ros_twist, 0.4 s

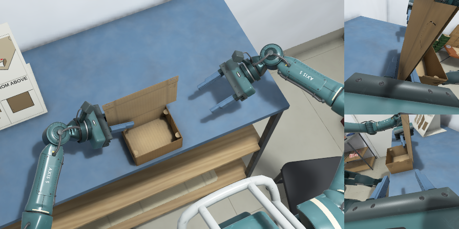R 519 -171 109, -2 90 -43, 100 2 0, 70. L 561 61 75, 3 -93 -38, -100 -2 -3, 24. Base. Camera 2 177 1262, 40 -18 -90, -40 -92 1

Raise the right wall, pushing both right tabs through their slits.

right_twist: {linear: {x: 0.001, y: -0.003, z: 0.003}, angular: {x: -0.02, y: -0.01, z: 0.00}}
right_gripper: {position: 0.070}
left_twist: {linear: {x: -0.005, y: 0.123, z: 0.059}, angular: {x: -0.02, y: 0.06, z: 0.00}}
left_gripper: {position: 0.035}
cmd_vel: {linear: {x: 0.000, y: 0.000}, angular: {z: 0.000}}
